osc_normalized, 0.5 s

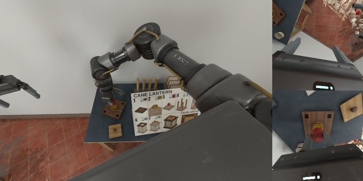R 501 -25 113, -1 0 -100, -87 49 0, 36. L 540 340 311, 0 0 -100, 2 100 0, 110. Base. Camera 117 -29 712, 54 -24 -81, -40 -92 0

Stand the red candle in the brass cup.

[0.000, 0.012, -0.171, 0.000, 0.000, 0.000, 0.98, 0.000, 0.000, 0.000, 0.000, 0.000, 0.000, -1.00, 0.000, 0.000, 0.000]
